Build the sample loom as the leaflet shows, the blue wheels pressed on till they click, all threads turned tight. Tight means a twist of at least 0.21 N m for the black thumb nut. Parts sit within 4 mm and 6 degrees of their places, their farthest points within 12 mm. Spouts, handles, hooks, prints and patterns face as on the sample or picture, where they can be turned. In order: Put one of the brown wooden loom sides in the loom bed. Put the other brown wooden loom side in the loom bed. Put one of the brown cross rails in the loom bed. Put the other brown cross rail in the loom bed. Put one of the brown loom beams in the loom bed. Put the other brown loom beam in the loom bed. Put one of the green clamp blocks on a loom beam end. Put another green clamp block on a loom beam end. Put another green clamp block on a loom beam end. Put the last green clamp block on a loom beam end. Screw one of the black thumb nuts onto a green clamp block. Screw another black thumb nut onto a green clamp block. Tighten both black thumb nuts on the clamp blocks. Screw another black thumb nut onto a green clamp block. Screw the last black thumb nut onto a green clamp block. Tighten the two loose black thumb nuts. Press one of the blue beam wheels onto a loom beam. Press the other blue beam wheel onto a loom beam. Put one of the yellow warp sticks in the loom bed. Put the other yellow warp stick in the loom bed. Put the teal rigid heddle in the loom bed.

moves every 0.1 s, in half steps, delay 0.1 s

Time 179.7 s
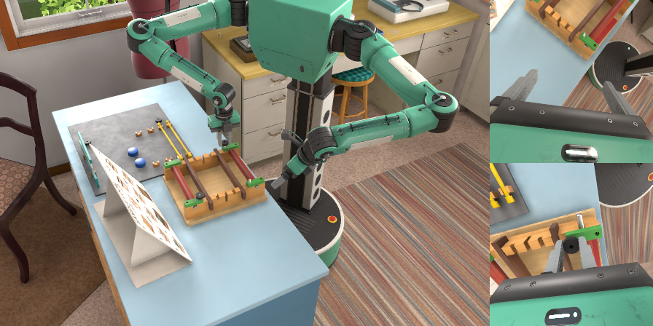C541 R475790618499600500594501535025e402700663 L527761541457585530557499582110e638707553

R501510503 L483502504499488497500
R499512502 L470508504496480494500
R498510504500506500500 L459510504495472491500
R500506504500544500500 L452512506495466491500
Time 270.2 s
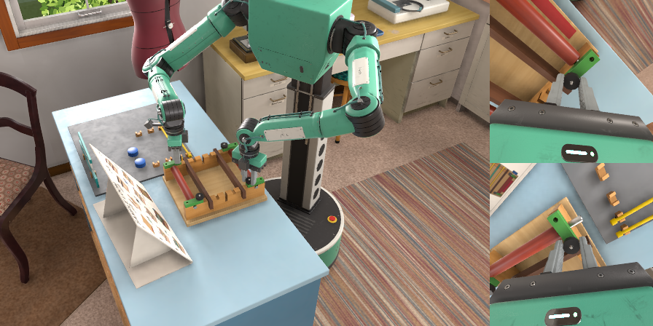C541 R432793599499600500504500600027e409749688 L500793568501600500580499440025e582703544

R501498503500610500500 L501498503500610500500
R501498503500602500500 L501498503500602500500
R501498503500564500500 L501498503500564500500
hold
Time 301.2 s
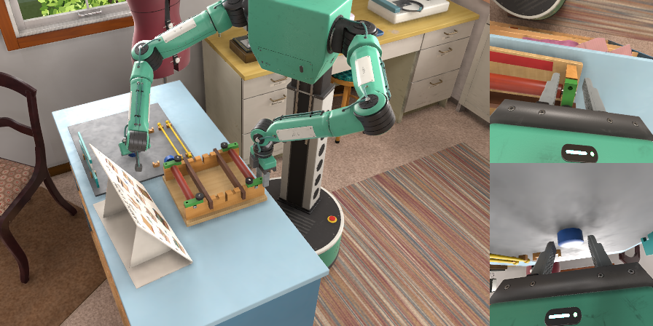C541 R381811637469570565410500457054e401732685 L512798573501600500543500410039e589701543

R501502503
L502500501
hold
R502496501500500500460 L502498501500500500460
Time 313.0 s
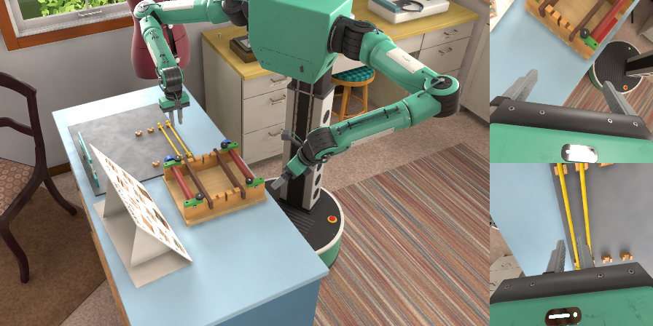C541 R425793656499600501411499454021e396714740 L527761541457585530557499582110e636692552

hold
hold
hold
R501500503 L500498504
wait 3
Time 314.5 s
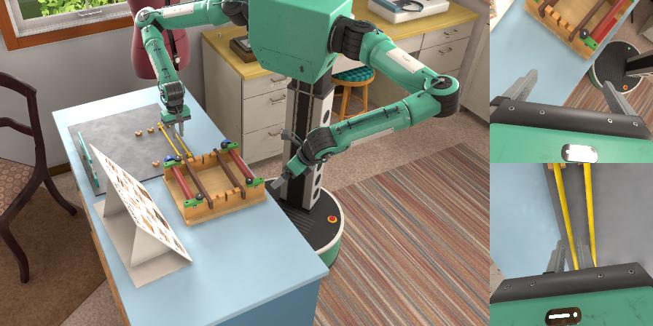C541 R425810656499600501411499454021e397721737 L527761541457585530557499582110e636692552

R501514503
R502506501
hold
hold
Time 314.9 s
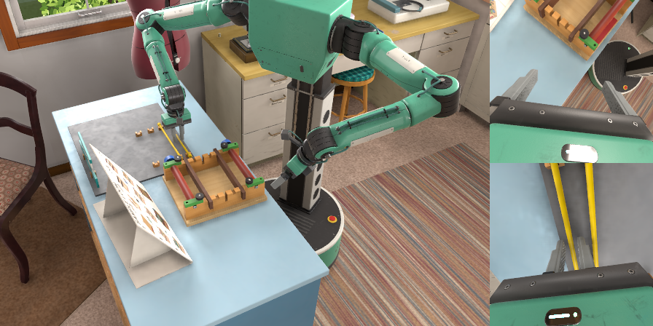C541 R425813656499600500411499455021e398723737 L527761541457585530557499582110e636692552

R499498502500500500479
L501498503
hold
hold
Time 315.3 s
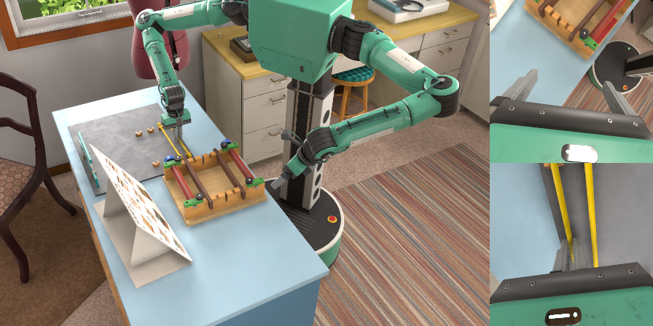C541 R425813656499600500411499455007e398723737 L527761541457585530557499582110e636692552

R502496501
R502484501
R502466501
R504438495
R509416484
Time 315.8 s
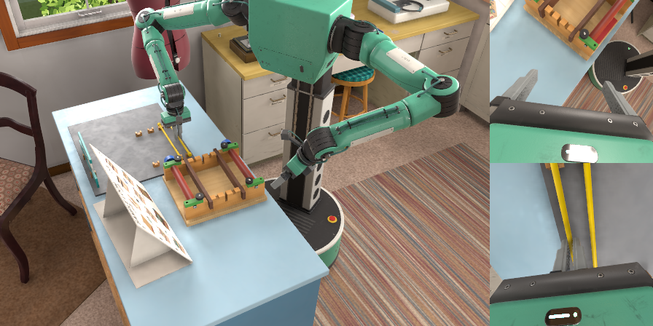C541 R425810656499600500411499455007e397721738 L527761541457585530557499582110e636692552

R518412468
R524418449
R532436431
R537456418
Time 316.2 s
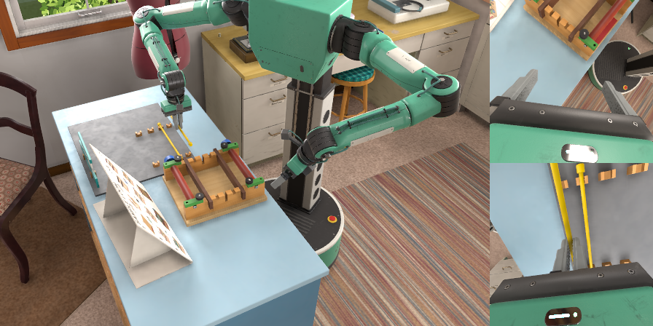C541 R428792649499600500411499455007e396719733 L527761541457585530557499582110e636692552

R540474411500502500500
R542488407e504536389
R544496408e509528387
R544496408
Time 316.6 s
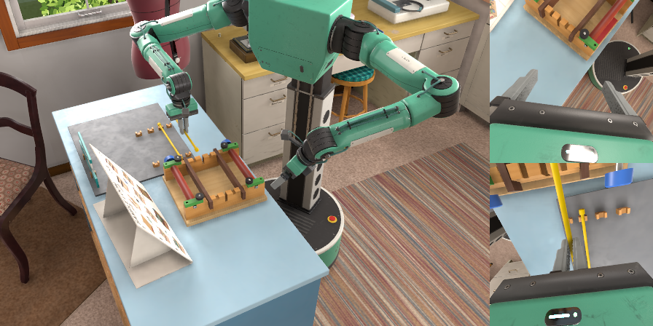C541 R437786630499600500410499456007e395727712 L527761541457585530557499582110e636692552

R542496407500502500500
R542498407
R542498407
R542500407
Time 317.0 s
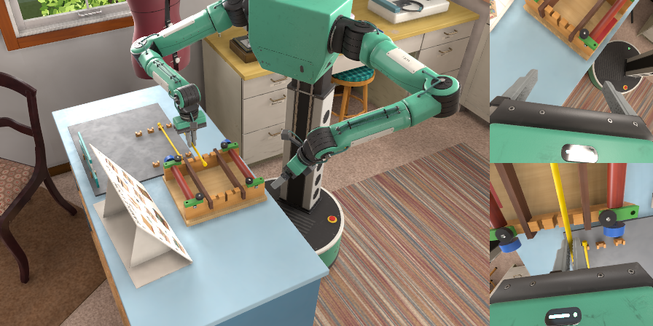C541 R446786609499600501410500457007e400732689 L527761541457585530557499582110e636692552

R541504409497502501500
R540512413
R533524427
R525534446
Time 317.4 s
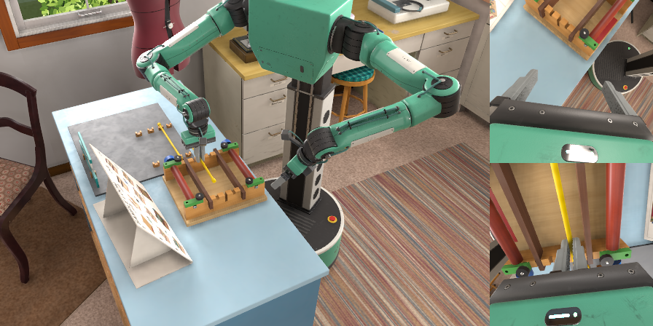C541 R455787588499600501409499457007e409735669 L527761541457585530557499582110e636692552

R514532471
R504524491
R500512500
hold
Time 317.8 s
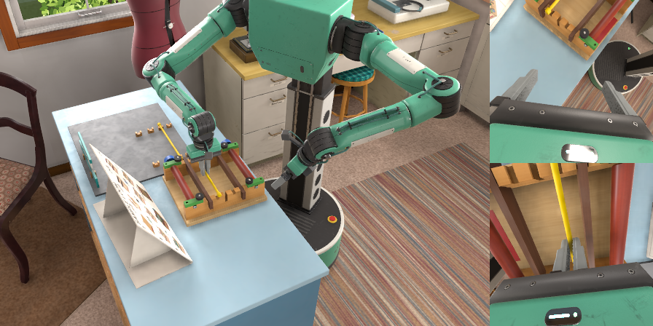C541 R458794580499600500410499457007e414738662 L527761541457585530557499582110e636692552

hold
hold
hold
R498498504
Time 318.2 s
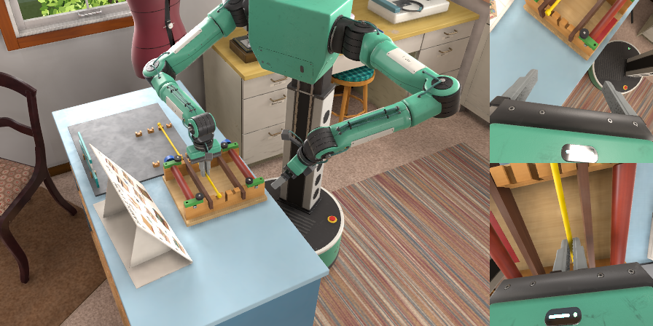C541 R458795580499600500410499457007e415738662 L527761541457585530557499582110e636692552

R496498505
hold
hold
hold
R501504503500502500500
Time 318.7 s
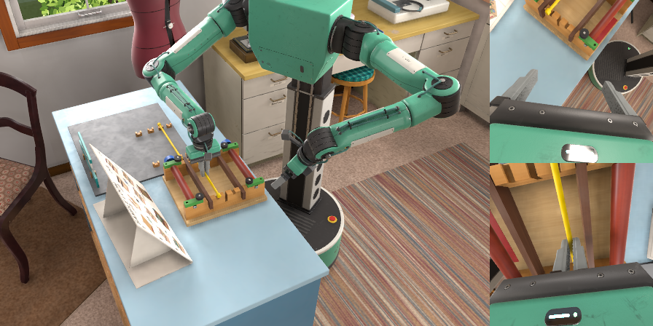C541 R458795580499600500410499457007e414738662 L527761541457585530557499582110e636692552

R501512503
R498514504
R498512504
R499512502
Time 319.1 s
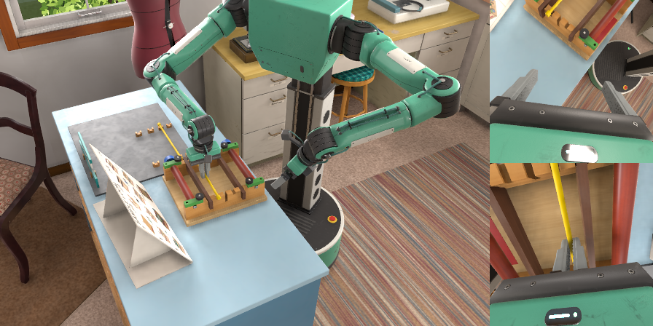C541 R458797580499600500409499458007e415739662 L527761541457585530557499582110e636692552

R501514503
R501514503
R498512504
hold
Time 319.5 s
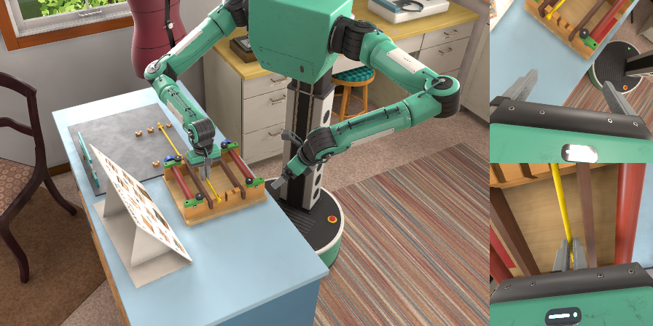C541 R458800580499600500409499458007e416741663 L527761541457585530557499582110e636692552

R498500504
hold
hold
R498500504501500498510
hold
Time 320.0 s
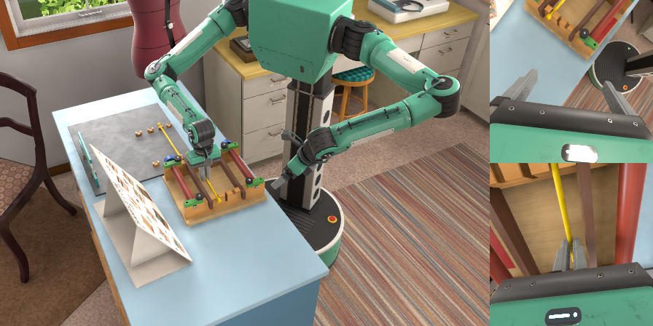C541 R458800580499600500409499458007e416741663 L527761541457585530557499582110e636692552

hold
hold
R498488504
R498472506e493484497
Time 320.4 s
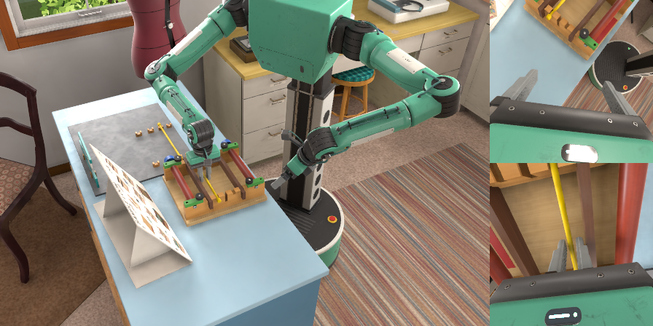C541 R458800581500600501409500458017e416741663 L527761541457585530557499582110e636692552

R488458523e479478513
R473448552e464476539
R457452575e453476565 L498498504498498499500
R448468591500498500500
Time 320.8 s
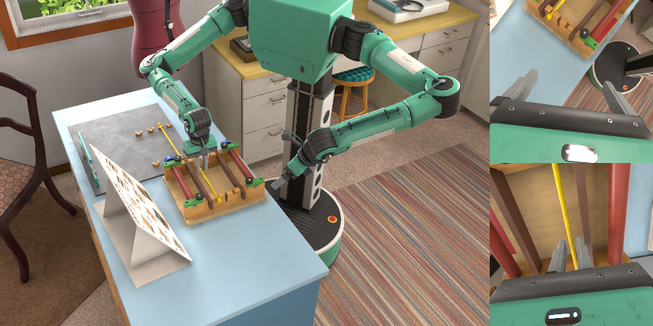C541 R454791587499600500409499458017e411737667 L527761541457585530557499582110e636692552

R445486598
R445496598
R445502598500498500504 L501498503
R445506598
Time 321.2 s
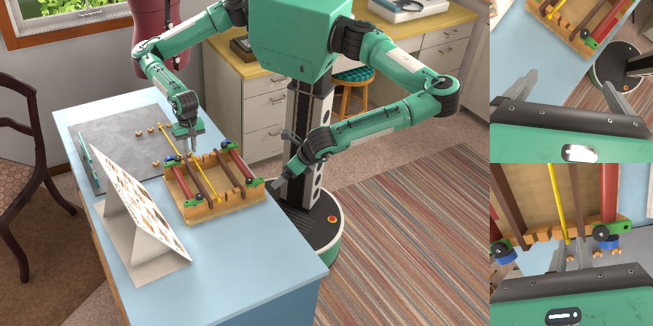C541 R442789608499600500410499457019e401733687 L527761541457585530556500583110e636692552

R446508596
R445508598
R445510598
R446510596500498500500
